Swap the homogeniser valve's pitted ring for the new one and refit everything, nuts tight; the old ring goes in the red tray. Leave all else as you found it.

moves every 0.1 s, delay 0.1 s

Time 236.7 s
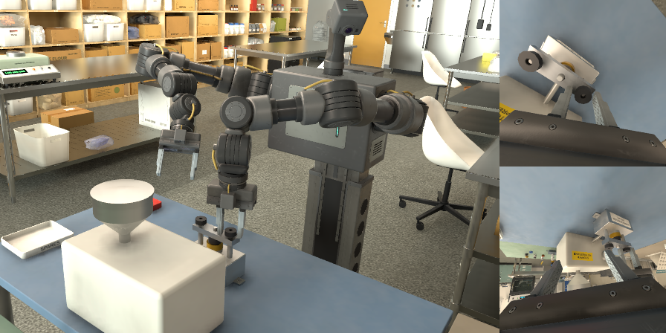C520 R459621549498568427600508504080e425558649 L499639503500600500597500477039e558558517

hold
hold
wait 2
L500500500500523500500
L500500500500546500500
L500500500500559500500
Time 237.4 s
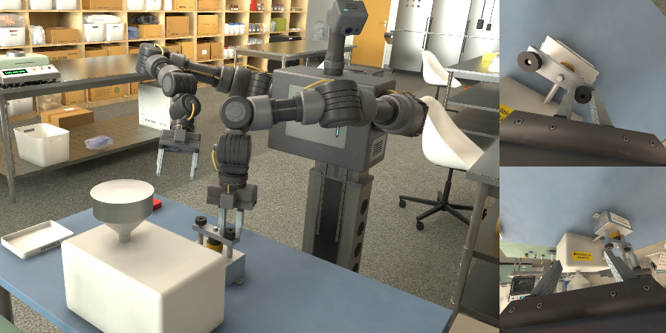C520 R459621548498568427600508504080e425558649 L499639503500600500595500469028e558558517

L501500500500560500500
L501500500500560500500
L501500499499560500500
L501500499499560500500
L501500499499560500500
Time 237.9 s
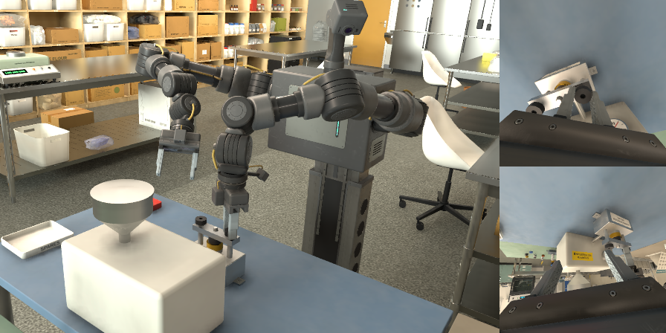C520 R459621549498568427600508504080e425558649 L498639503499600500524500403028e558553519

L501500498499560500500e500492503
L501500498499560500500e500495502
L501500498499560500500e501499500
L501500497499560500500e501500500
L501500497499560500500e501501499
